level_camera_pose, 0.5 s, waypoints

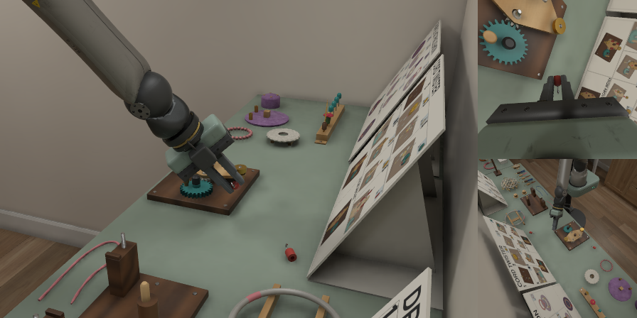R -10 414 801, 59 78 19, 77 -62 15, 14. Camera 1260, 0 42 91, 100 0 0
R498603450559578519577438515014

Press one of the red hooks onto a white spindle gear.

R495601469564576511538456582008
